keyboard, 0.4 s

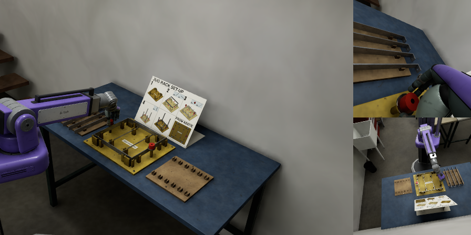R -294 1029 1661, 0 100 -1, -2 1 100, 41, tips 15 19 122, 21 76 123, 4 75 123, -13 73 120, -28 76 107. Base. Camera 1105, 4 50 86, 100 -9 0

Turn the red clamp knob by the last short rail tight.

> a1 f1 q7 x2 index 0 -2 0
